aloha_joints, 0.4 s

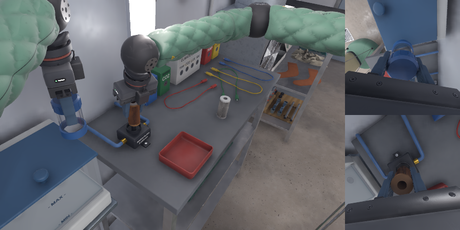R joints 83 20 -87 102 -112 94 -82, 756 87 113, 24 -7 -97, -29 -96 0, 35. L joints 91 53 -84 107 92 -97 117, 755 279 231, -1 0 -100, 89 -46 -1, 55. Torso joints 649. Base. Camera 355 485 562, 42 -65 -64, -81 -58 6
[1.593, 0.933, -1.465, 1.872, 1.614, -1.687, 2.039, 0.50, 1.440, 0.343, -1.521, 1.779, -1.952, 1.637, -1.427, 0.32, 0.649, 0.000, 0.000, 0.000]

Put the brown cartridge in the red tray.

[1.593, 0.932, -1.465, 1.871, 1.614, -1.688, 2.039, 0.41, 1.448, 0.383, -1.512, 1.944, -1.925, 1.692, -1.312, 0.23, 0.649, 0.000, 0.000, 0.000]
